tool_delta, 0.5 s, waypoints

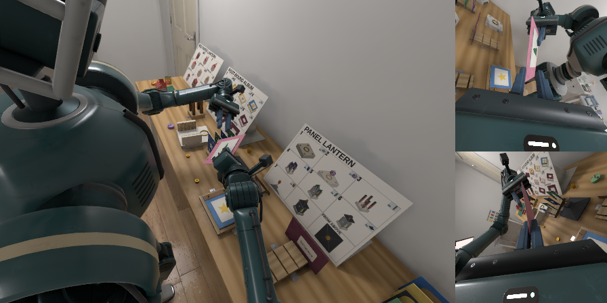R 31 419 475, -12 26 96, 72 69 -10, 4. L 15 425 622, 0 26 -97, -88 -47 -13, 22. Base. Camera 714, 4 66 75, 100 -7 0

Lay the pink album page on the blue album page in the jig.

R404605488497531559496 L406464571539452510500 B500500500
